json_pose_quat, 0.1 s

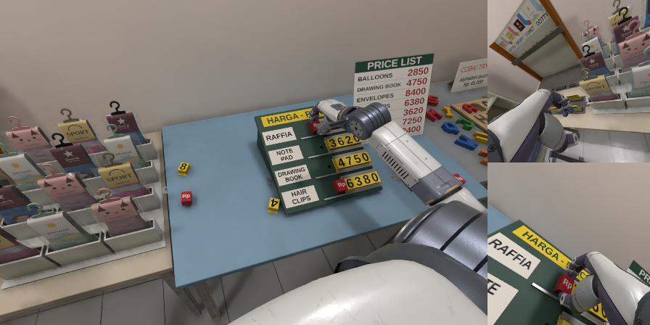R 510 -550 124, 34 -10 -94, 90 -24 35, 28, tips 15 25 124, 24 67 125, 6 68 124, -10 43 56, -22 42 51. L 465 394 207, 1 0 -100, -97 -25 -1, 37, tips 15 -20 124, 24 -73 125, 6 -73 125, -10 -41 66, -21 -39 59. Base. Head -31 49. Camera 110 -34 639, 56 -33 -76, -51 -86 0
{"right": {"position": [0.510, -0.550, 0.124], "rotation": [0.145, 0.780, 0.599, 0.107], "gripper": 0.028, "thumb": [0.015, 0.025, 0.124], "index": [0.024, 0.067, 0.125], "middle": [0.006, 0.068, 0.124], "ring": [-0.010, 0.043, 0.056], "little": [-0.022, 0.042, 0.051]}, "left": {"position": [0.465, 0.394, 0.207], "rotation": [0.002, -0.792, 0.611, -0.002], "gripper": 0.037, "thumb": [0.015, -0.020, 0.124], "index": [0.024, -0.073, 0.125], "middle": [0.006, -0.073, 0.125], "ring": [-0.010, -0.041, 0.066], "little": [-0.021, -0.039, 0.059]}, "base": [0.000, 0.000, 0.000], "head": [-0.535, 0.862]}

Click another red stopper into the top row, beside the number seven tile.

{"right": {"position": [0.512, -0.553, 0.114], "rotation": [0.138, 0.782, 0.599, 0.103], "gripper": 0.013, "thumb": [0.018, 0.059, 0.111], "index": [0.022, 0.051, 0.119], "middle": [0.005, 0.052, 0.118], "little": [-0.021, 0.041, 0.052]}, "left": {"position": [0.470, 0.390, 0.207], "rotation": [0.002, -0.792, 0.611, 0.002], "thumb": [0.015, -0.021, 0.124], "index": [0.024, -0.072, 0.125], "ring": [-0.010, -0.040, 0.065], "little": [-0.021, -0.039, 0.058]}, "head": [-0.533, 0.862]}
